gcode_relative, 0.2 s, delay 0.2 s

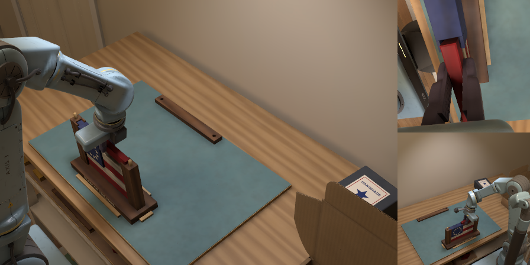R 387 141 172, 1 29 -96, 100 0 1, 13. Camera -36 -721 1026, 46 58 -67, 75 -66 -6

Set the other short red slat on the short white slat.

G91 G1 X-0.1 Y0.2 Z-2.4 A-0.2 B0.2 C-0.1 S0.0
